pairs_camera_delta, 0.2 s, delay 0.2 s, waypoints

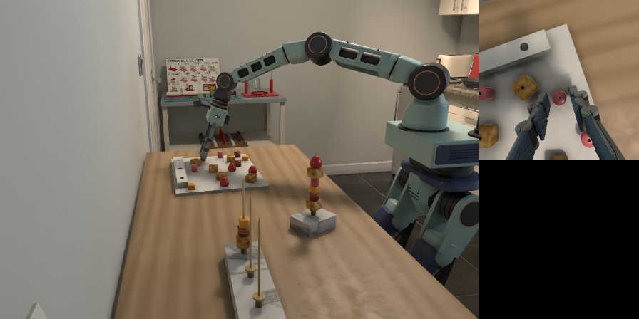R -137 -32 1574, -32 91 25, -14 -30 94, 33. Base. Camera 504, -1 -95 -31

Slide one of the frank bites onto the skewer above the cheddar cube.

position x=+0 y=+8 z=+2 rotation rx=+0.0 ry=+0.4 rz=+0.0 | base forward=+0 left=-1 turn_left=+0.0
